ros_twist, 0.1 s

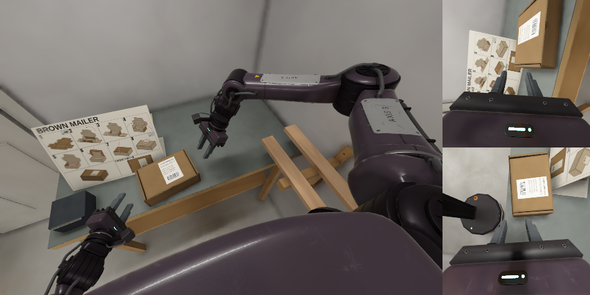R 491 -85 200, -9 49 -87, 98 19 0, 40. L 402 215 171, 85 -27 -45, -49 -10 -87, 40. Base. Head -20 54. Camera 123 -24 736, 54 -20 -81, -34 -94 0

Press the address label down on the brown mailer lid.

finished: true
